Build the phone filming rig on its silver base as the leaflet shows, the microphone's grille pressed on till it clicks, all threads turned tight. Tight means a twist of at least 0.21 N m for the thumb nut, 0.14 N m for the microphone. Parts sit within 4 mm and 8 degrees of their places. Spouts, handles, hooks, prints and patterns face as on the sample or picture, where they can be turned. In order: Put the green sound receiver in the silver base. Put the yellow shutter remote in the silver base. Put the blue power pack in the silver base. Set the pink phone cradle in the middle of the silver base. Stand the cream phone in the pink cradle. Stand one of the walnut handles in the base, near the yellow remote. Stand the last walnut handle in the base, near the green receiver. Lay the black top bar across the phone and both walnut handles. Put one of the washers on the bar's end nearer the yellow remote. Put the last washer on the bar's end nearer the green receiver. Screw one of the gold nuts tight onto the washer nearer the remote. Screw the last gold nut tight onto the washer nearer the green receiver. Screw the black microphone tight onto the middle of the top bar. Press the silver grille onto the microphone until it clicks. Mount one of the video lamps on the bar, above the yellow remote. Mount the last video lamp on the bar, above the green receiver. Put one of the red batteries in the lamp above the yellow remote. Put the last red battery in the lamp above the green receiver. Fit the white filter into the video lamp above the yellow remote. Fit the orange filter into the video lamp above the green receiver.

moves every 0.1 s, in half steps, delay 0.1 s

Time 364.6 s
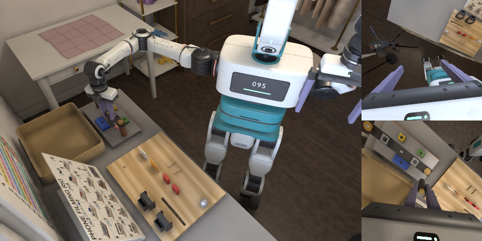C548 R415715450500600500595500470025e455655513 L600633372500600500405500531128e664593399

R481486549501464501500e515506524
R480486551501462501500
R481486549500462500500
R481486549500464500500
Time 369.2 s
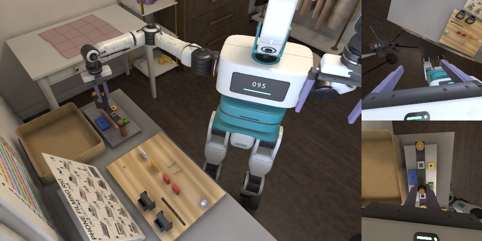C548 R402720481500600500587500549025e464656524 L600633372500600500405500531128e664593399

hold
R500502500499500499500
hold
R500500500
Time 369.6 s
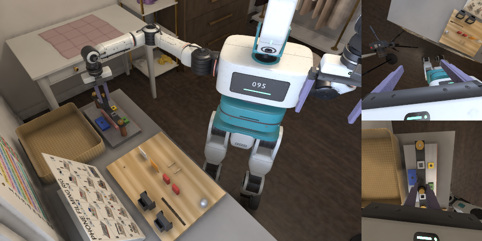C548 R403721481500600500587500549025e464656524 L600633372500600500405500531128e664593399

hold
R501502499
R501502499
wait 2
R501502499500544500500
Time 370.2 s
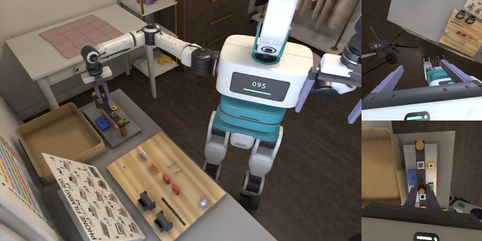C548 R402721481500600500587500549025e464656524 L600633372500600500405500531128e664593399

R501502499500588500500e499504501
R501502499500602500500
R501502499500604500500
R501502499500604500500e500502503
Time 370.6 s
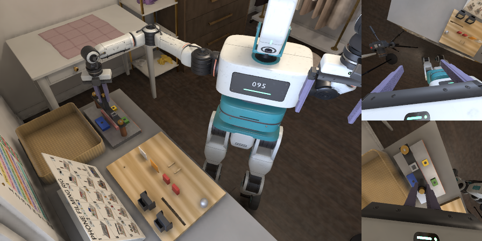C548 R402721481500600500599500490025e464656524 L600633372500600500405500531128e664593399

R501502499500604500500
R501502499500606500500
R503502500500606500500e500502503
R504502499500604500500
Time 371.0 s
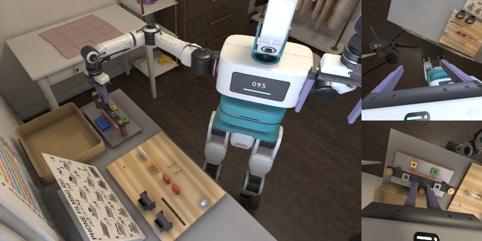C548 R402721481500600500563500422025e464656524 L600633372500600500405500531128e664593399

R503502497500604500500
R503502497500604500500e499502501
R503502497500604500500
R503502497500606500500e500502500
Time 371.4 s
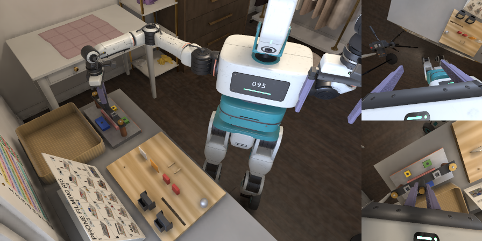C548 R402721481500600500489500401025e464656524 L600633372500600500405500531128e664593399

R503500497500600500500
R503500497500576500500
R504500496500550500500e496502499
R504500496500538500500
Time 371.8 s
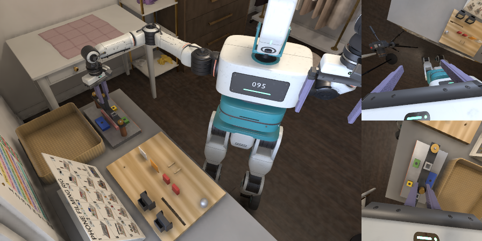C548 R402721481500600500435500424025e464656524 L599633372500600500405500531128e664594399

R503500494500534500500
R501500496500534500500
R501500496500540500500
R501500496500564500500e497504500
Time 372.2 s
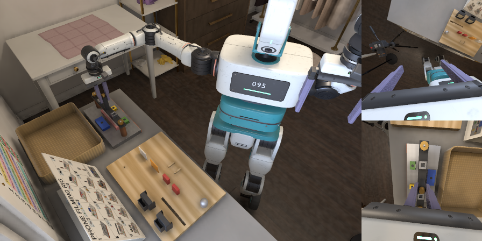C548 R402721481500600500415500448025e464655524 L600633372500600500405500531128e664593399

R503500494500584500500
R501500496500572500500
R501500496500548500500
R501500496500538500500e497506500
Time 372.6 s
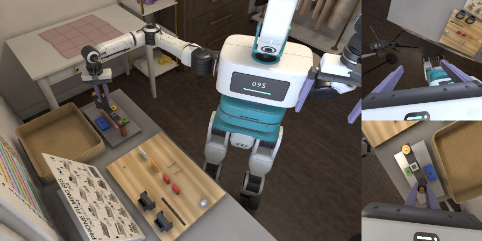C548 R402721481500600500400500492025e464656524 L600633372500600500405500531128e664593399

R501500496500536500500
R501500496500534500500
R501500496500538500500
R501500496500564500500
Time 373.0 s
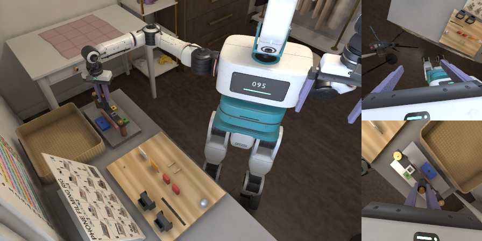C548 R402721481500600500403500523025e464656524 L600633372500600500405500531128e664593399

R500500494500584500500e500500500
R500500494500558500500
R499500496500522500500
hold
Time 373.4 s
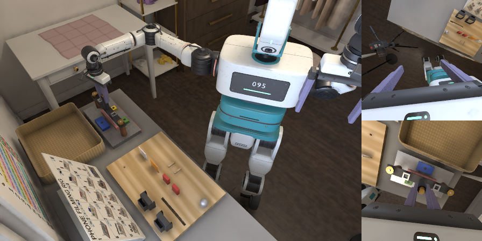C548 R402721481500600500422500562025e464656524 L600633372500600500405500531128e664593399

hold
R500500500
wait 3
R499500499500500500510
R499500499500500500507
hold
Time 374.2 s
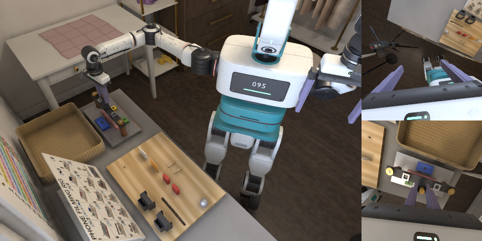C548 R402721481500600500422500563025e464656524 L600633372500600500405500531128e664593399

hold
R500500500500496500500
R501500499500462500500
R501500499500418500500
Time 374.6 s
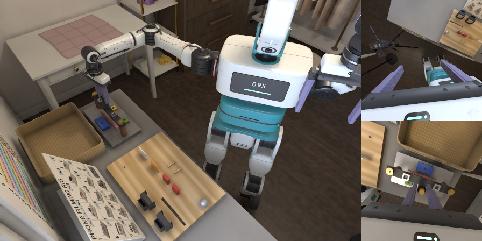C548 R402721481500600500415500553032e464656524 L600633372500600500405500531128e664593399

R500500500500396500500e499506501
R500500500500390500500
R500500500500390500500
R500500500500390500500e497502500
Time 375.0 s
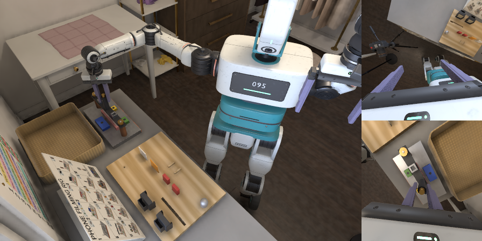C548 R402721481500600500403500475032e464655524 L600633372500600500405500531128e664593399

R500500500500390500500
R500500500500390500500
R500500500500390500500e501500501
R500500500500390500500
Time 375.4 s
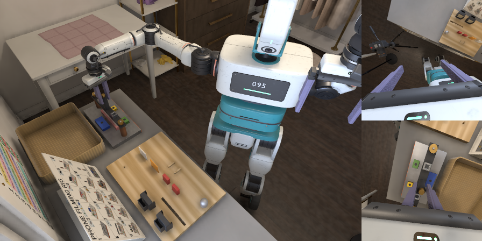C548 R402721481500600500453500412032e464656524 L600633372500600500405500531128e664593399

R500500500500390500500e499506501
R500500500500390500500
R500500500500390500500
R500500500500390500500e501498501
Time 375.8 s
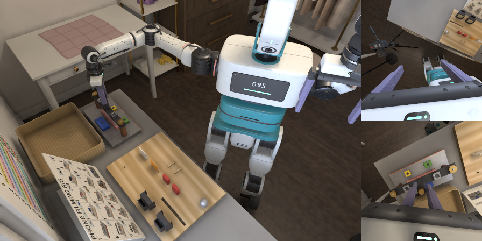C548 R402721481500600500534500406032e464655524 L600633372500600500405500531128e664593399

R500500500500388500500
R500500500500388500500e499506501
R500500500500390500500
R500500500500390500500
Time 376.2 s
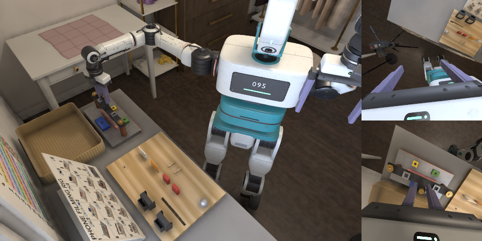C548 R402721481500600500593500463032e464656524 L600633372500600500405500531128e664593399

R500500500500390500500e497502500
R500500500500390500500
R500500500500390500500
R500500500501390499500e499502499
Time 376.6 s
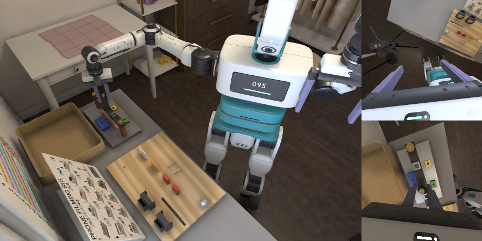C548 R402721481500600500590500544032e464655524 L600633372500600500405500531128e664593399

R500500500500390500500
R500500500500390500500
R500500500500390500500e497504500
R499500499500392500500
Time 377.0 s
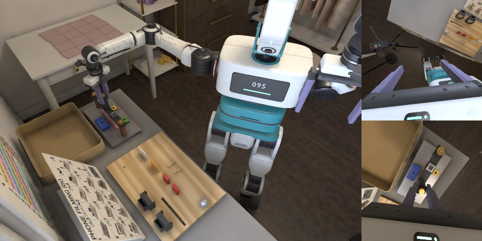C548 R402721481500600500527500596032e464656524 L600633372500600500405500531128e664593399

R500500500500428500500
R500500500501472499500
R500500500
R500500500500500500500
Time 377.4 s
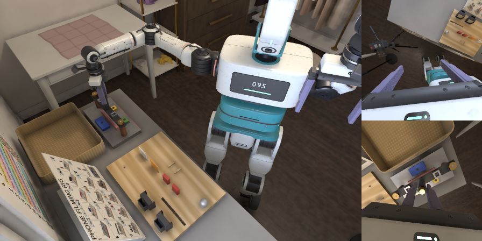C548 R402721481500600500495500600032e464656524 L600633372500600500405500531128e664593399

R501500501500500500489
hold
R500500500
hold
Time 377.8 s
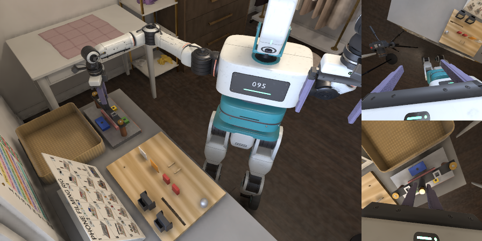C548 R403721481500600500495500600025e464656524 L600633372500600500405500531128e664593399

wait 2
R499500499499502501494
R499500499499514501500
R500500497500528500500
R500500497500534500500
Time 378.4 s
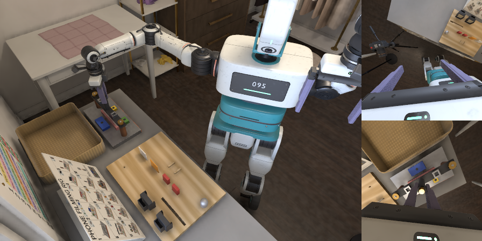C548 R403721481500600500502500600025e464655524 L600633372500600500405500531128e664593399

R499500499499536501500e499508501
R499500499499536501500
R499500499500538500500
R499500499500562500500
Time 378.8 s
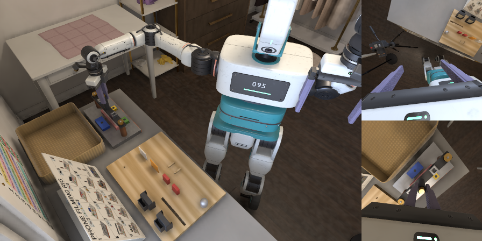C548 R403721481500600500529500596025e464656524 L600633372500600500405500531128e664593399

R499500499499592501500e500502503
R499500499500606500500
R499500499500610500500
R500500500501610501500e503500503
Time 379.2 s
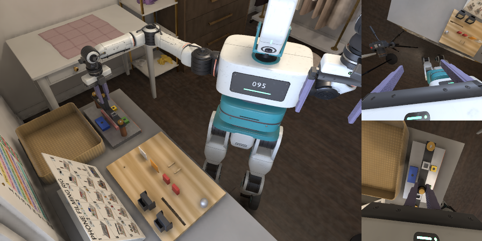C548 R402721481500600500583500556025e464655524 L600633372500600500405500531128e664593399

R500500500501610501500
R500500500500610500500e499506501
R501500499500610500500
R501500499500610500500
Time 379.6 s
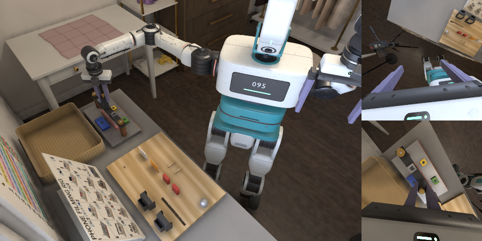C548 R402721481500600500597500476025e464656524 L600633372500600500405500531128e664593399

R501500499500610500500e501498501
R501500499500610500500
R501500499500610500500e499506501
R501500499500610500500
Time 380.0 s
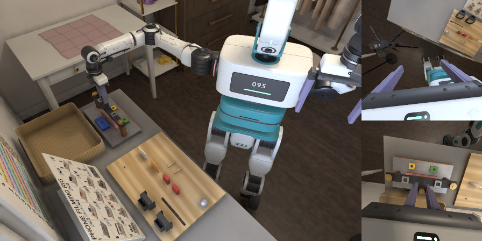C548 R402722481500600500547500412025e464656524 L600633372500600500405500531128e664593399

R501500499500612500500
R503500497500612500500e497502500
R503500497500610500500
R503500497500610500500
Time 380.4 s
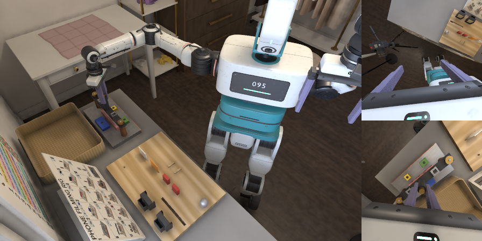C548 R402722481500600500465500406025e464656524 L599633372500600500405500531128e664593399

R503500497500610500500e497504500
R503500497499610499500
R503500497499610499500
R501500496500610500500e500498500
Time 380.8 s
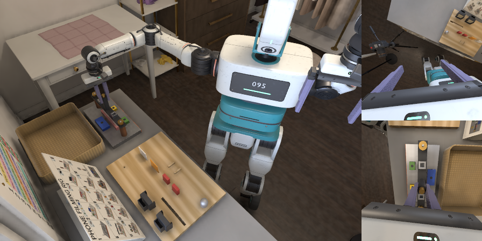C548 R402722481500600500407500463025e464655524 L600633372500600500405500531128e664593399

R501500496499610499500
R501500496499610499500e500500500
R501500496500606500500
R501500496500572500500e501502501
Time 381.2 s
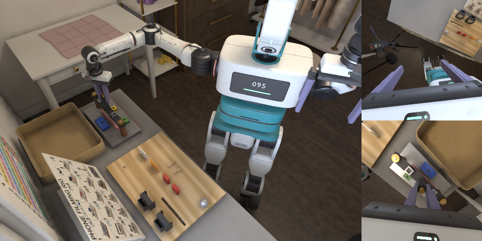C548 R402722481500600500410500544025e464655524 L600633372500600500405500531128e664593399

R501500496500530500500
hold
hold
R500500500500500500500
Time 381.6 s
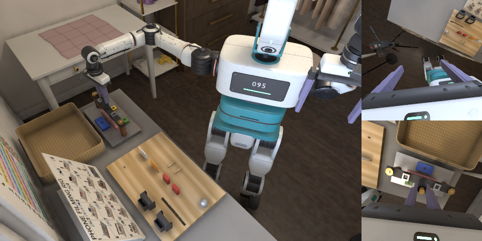C548 R402722481500600500423500564025e464656524 L600633372500600500405500531128e664593399

hold
hold
hold
R501500499500500500510
R501500499500500500507
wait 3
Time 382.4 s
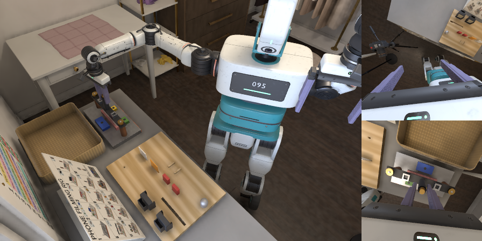C548 R403722481500600500423500564032e464656524 L600633372500600500405500531128e664593399

R499500499500468500500
R499500499500424500500
R499500499500398500500e501502501
R500500500500390500500
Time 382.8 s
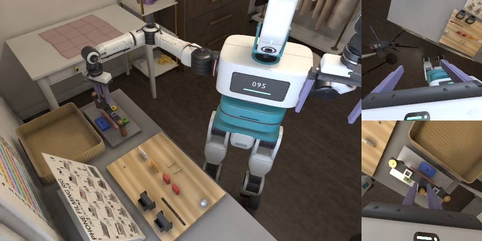C548 R402722481500600500402500521032e464655524 L600633372500600500405500531128e664593399

R500500500500390500500e501502501
R500500500500390500500
R500500500500390500500e499506501
R500500500500390500500
